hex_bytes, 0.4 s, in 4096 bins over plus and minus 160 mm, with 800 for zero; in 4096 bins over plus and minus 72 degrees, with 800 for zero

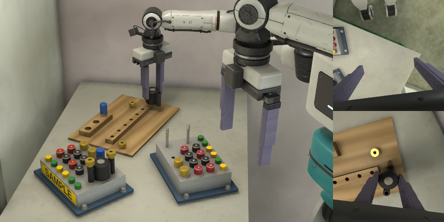R -39 825 1663, 0 100 0, 76 0 65, 47. L 154 551 910, 0 100 0, 40 0 -91, 128. Base. Camera 894, 0 47 88, 100 -1 0

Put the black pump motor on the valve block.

4F266360A8087F664AB87800800800800800800000800800800
